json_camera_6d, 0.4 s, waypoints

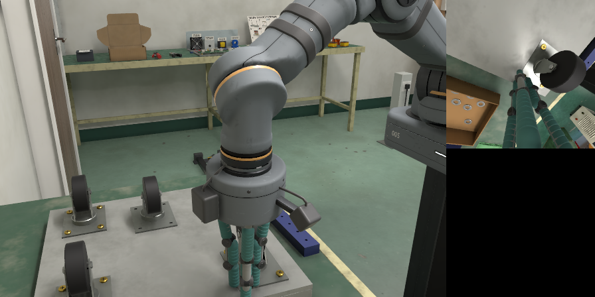R 32 197 575, 2 89 45, -4 -45 89, 19. Base. Camera 1215, -2 -93 -36
{"arm": {"position": [0.032, 0.197, 0.575], "rotation": [-0.999, 0.031, -0.025, -0.036, -0.446, 0.894], "gripper": 0.019}, "base": [0.000, 0.000, 0.000]}

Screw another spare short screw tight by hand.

{"arm": {"position": [0.037, 0.196, 0.578], "rotation": [-0.749, 0.256, -0.611, -0.662, -0.343, 0.667], "gripper": 0.019}, "base": [0.000, 0.000, 0.000]}
